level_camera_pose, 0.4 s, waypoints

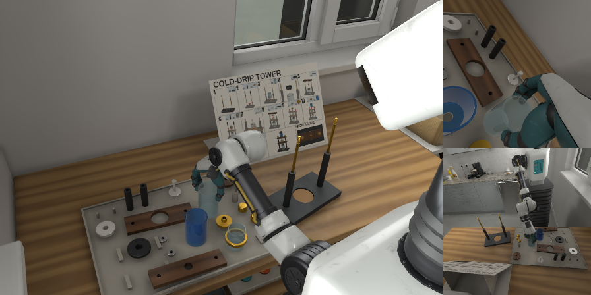R -10 724 775, 0 100 0, -76 0 65, 53, tips 15 12 124, 24 81 126, 7 81 125, -10 40 58, -21 40 52. Base. Camera 825, 2 60 80, 100 -4 0
R498681444500600500424500565053t500500500i500500500m500500500r500500500l500500500 B500500500

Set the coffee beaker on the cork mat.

R498656444500600500423500564039t501514498i499493499m500491498r500501499l500501499
